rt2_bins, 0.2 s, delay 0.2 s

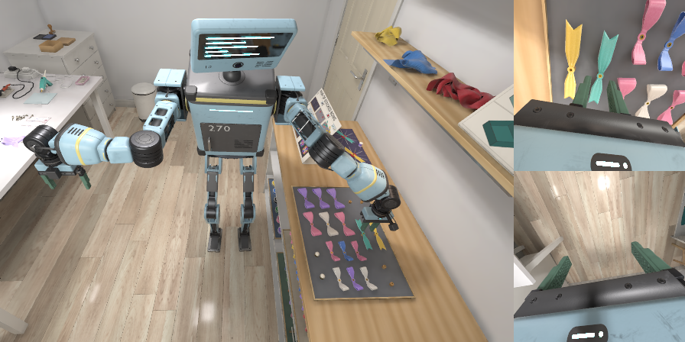R 376 -580 227, 0 0 -100, 0 100 0, 110. L 458 591 62, -1 -1 -100, -1 -100 1, 30. Base. Camera 1056 5 969, -72 10 -69, 6 100 8

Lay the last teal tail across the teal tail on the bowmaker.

0 128 128 128 128 128 128 0 128 128 128 128 128 128 185 128 128 128
